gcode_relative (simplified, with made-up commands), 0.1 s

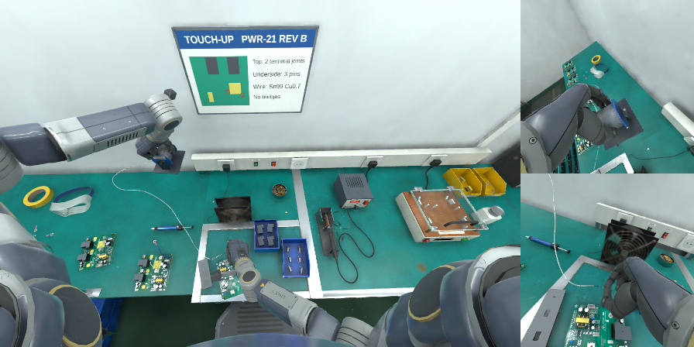R 327 119 71, 13 42 -90, 99 -1 14, 0, tips 17 41 108, 19 51 108, 7 45 64, -10 42 58, -22 41 52. L 578 308 400, 18 -8 -98, -12 -99 6, 41, tips 14 -17 124, 23 -74 126, 6 -74 125, -10 -43 56, -22 -42 51. Base. Head -2 54. Camera 108 0 916, 58 -2 -81, -4 -100 0

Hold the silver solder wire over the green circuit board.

T2 G91 G1 X2.1 Y4.9 Z-5.2 A0.0 B0.3 C0.2 S26.7
